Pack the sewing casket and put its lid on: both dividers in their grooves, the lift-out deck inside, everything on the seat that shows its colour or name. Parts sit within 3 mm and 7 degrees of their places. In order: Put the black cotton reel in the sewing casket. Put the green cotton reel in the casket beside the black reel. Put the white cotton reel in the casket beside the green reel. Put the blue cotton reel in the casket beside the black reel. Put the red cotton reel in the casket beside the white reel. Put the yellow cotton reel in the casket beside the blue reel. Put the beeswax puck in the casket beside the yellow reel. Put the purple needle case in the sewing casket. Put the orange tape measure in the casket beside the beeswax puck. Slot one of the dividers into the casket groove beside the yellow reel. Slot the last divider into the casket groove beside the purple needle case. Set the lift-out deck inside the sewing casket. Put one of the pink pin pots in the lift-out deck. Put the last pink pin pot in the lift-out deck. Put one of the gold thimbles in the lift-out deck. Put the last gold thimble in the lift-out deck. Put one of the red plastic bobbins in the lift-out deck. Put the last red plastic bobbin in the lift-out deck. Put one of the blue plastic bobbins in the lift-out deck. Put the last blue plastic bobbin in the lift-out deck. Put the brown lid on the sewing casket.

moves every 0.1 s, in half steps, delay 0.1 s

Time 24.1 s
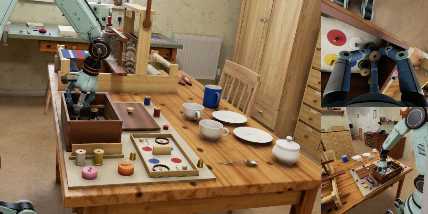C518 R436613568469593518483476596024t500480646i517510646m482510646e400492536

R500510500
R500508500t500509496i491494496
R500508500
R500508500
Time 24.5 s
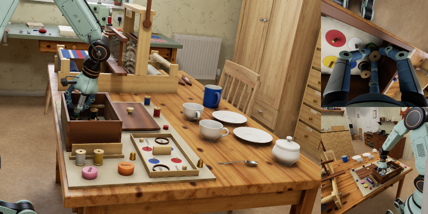C518 R436615568469593518483476596024t500480646i517510646m482510646e401492536

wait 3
Rt500505498i495497498m505496498
Rt500499500i499500500m501500500
Rt500498500i502501500m498501500
Rt500496500i503502500m497502500
Ri503502500m497502500
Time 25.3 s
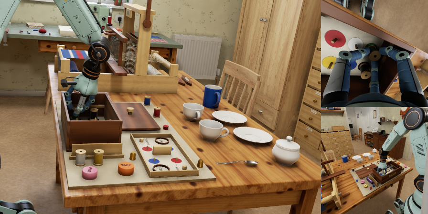C518 R436616568469593518483476596028t500478646i519511647m480512646e401492536

Rt500497500i502501500
Rt500498500i502501500m499500500
Rt500498500
Rm499500500
Ri501500500
hold
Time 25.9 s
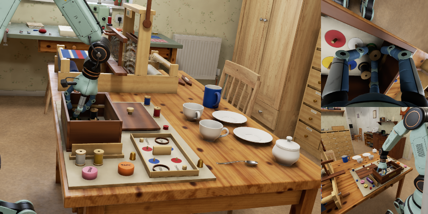C518 R436616568469593518483476596036t500474646i522513647m477513646e401493536

hold
R500494500
R502486499
R502474499
R500462497t500499500i501501500
R504448483
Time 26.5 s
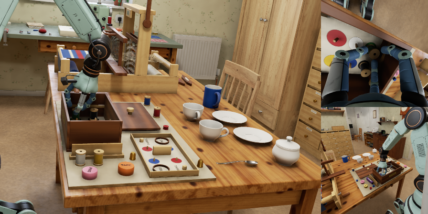C518 R436612568469593518482476596036t500474646i522513647m477513646e398491535

R509442464
R516450439500496497500
R521464419499494496500
R523478407499494496500
